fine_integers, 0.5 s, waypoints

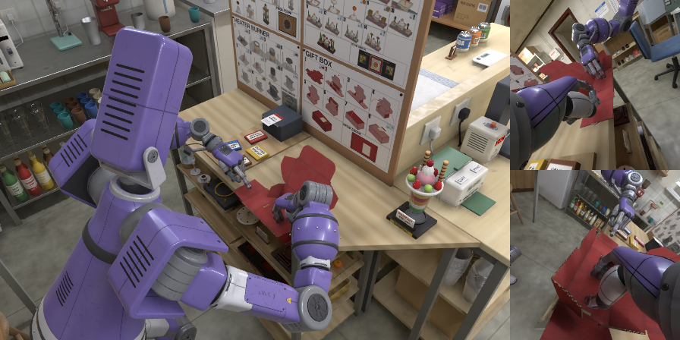R 467 -37 866, 0 0 -100, 2 100 0, 41, tips 15 19 124, 24 75 125, 7 75 125, -10 40 66. L 460 205 876, 10 -33 -94, -25 91 -34, 0, tips 33 -78 94, 28 -110 121, 5 -40 64, -9 -37 59. Base. Camera -55 -660 1800, 42 62 -66, 80 -60 -6
46719,-3741,86627,265,31393,14,4115,1480,1917,12415,2385,7540,12525,679,7524,12506,-987,4030,6615,45977,20475,87558,-4046,30171,-5302,0,3314,-7780,9428,2827,-10970,12118,530,-4020,6424,-945,-3707,5874,0,0,0

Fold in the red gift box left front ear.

46663,-3838,85822,269,31449,-50,4070,1465,2021,12513,2339,7520,12538,606,7622,12601,-986,4030,6690,40901,17891,85751,-4640,30201,-4844,0,3361,-7817,9440,2820,-10954,12124,537,-3999,6493,-948,-3708,5865,-3,0,-1
